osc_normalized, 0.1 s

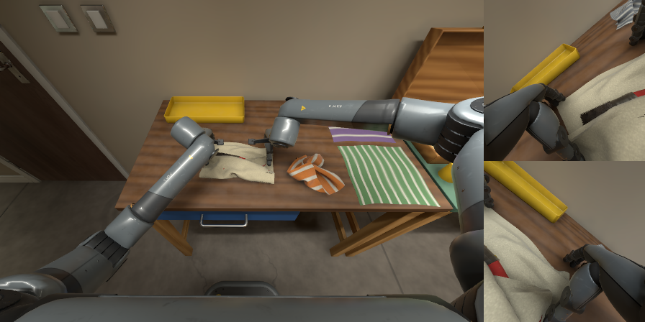R 608 -105 866, 1 0 -100, 100 -6 1, 96, tips 17 -13 122, 29 106 123, 6 107 125, -18 107 121. L 610 133 865, 0 0 -100, -100 2 0, 96, tips 17 13 122, 29 -106 123, 6 -107 124, -18 -107 121. Base. Head 0 52. Camera 125 0 1416, 62 0 -79, 0 -100 0

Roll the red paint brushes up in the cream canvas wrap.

[0.000, 0.000, 0.028, 0.000, 0.000, 0.000, -1.00, 0.000, 0.000, 0.000, 0.000, 0.000, 0.000, 0.000, 0.000, 0.000, 0.000, 0.000, 0.000, -0.002, -0.001, 0.023, 0.000, 0.000, 0.000, -1.00, 0.000, 0.000, 0.000, 0.000, 0.000, 0.000, 0.000, 0.000, 0.000, 0.000, 0.000, 0.000, 0.000, 0.000, 0.000, 0.000, 0.000]
